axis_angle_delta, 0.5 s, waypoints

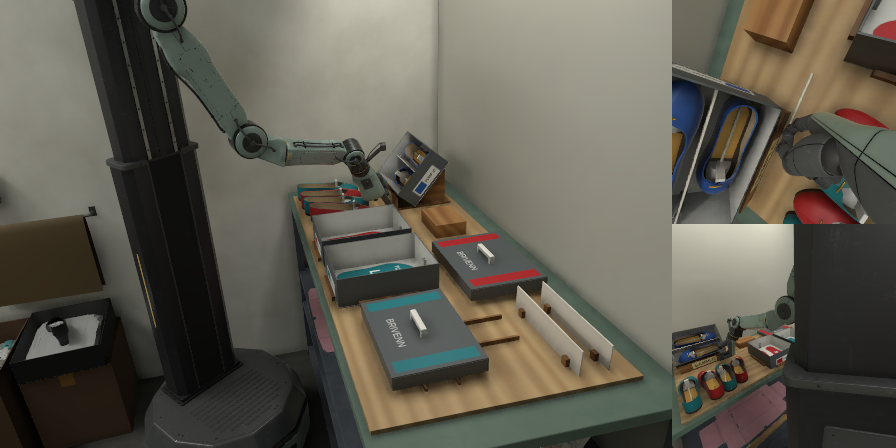R 250 635 86, -48 81 -34, 44 -11 -89, 0, tips 42 93 114, 38 132 145, 7 48 77, -13 46 71. Base. Camera 1367 -787 767, -62 66 -41, 75 66 -7

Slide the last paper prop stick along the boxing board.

position: 0.8 -0.6 0.6; rotation: -0.73 0.67 -0.14 0.8; thumb: 0.0 0.0 0.0; index: -0.1 0.6 -0.2; middle: 0.0 0.0 0.0; ring: 0.0 0.0 0.0
base: 0.0 0.0 0.0
